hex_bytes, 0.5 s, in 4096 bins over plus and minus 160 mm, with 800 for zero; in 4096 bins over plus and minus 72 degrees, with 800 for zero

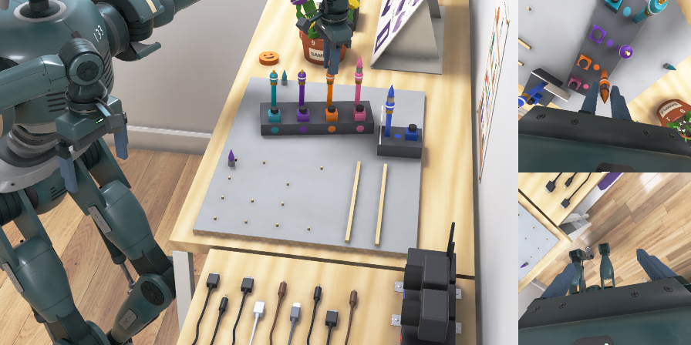R -288 878 1211, 0 100 0, -60 0 -80, 110. L 162 1013 1802, -1 100 1, -32 -1 95, 22. Base. Camera 1967, 0 59 81, 100 1 0

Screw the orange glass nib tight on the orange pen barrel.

8008008008008008000007FF80180080180A178CBA800800800
